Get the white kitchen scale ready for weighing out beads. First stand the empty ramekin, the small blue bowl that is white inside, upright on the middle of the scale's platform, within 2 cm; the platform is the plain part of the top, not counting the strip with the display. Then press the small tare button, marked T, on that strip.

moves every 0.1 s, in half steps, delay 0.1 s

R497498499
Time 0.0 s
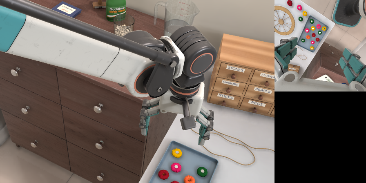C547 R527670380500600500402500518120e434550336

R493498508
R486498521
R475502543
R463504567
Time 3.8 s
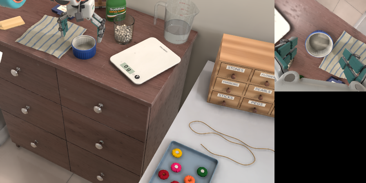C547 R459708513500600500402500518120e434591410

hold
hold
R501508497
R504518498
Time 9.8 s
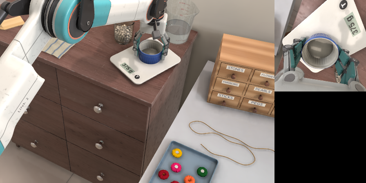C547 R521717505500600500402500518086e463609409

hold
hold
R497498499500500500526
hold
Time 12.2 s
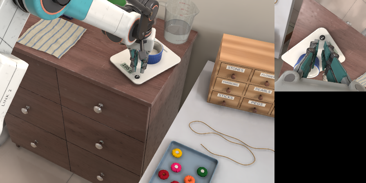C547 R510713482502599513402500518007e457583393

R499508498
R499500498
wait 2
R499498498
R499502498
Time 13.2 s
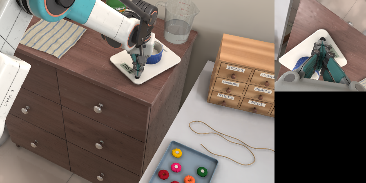C547 R510717483503599513402500518000e458586395

R499508498
R499508498
R499508498
R499514498
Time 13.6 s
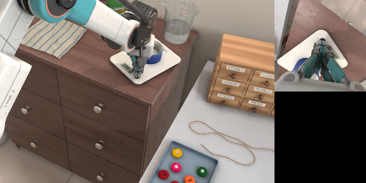C547 R510718483503599513402500518000e458587396

R499516498
R499498498
hold
hold
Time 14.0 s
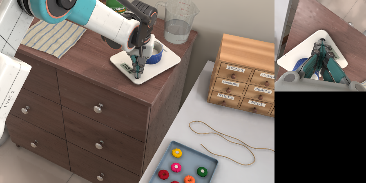C547 R510718483502599512402500518000e458587396

hold
hold
hold
R498486496
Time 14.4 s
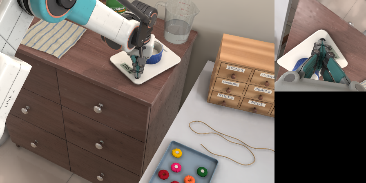C547 R510718483503599513402500518000e458587396

R498470496501500502540
R496450493501500502540
R493430488500500500540
R489420479502500499540
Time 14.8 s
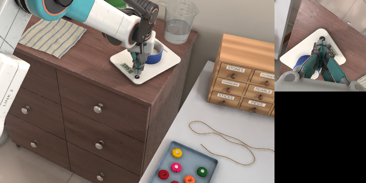C547 R510713482502599513402499518003e457583393

R487420471502500499540
R486432469500500500540
R487448471500500500540
R490464478500500500540
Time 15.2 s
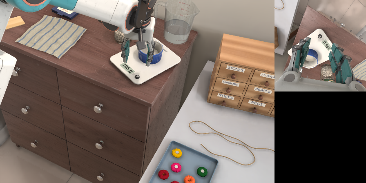C547 R508696477502599514402499518075e452572384

R492476484500500500528
R495488491
hold
hold
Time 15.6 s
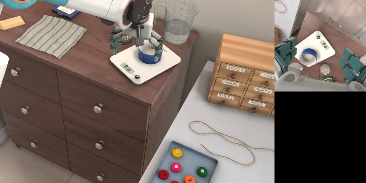C547 R506691473502599514402499518120e449569380

hold
hold
hold
hold
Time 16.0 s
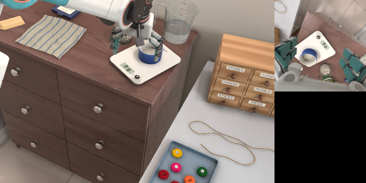C547 R506691473502599514402499518120e449569380

hold
hold
hold
hold
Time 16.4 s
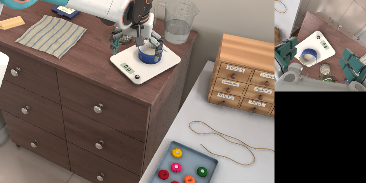C547 R506691473502599514402499518120e449569380

done
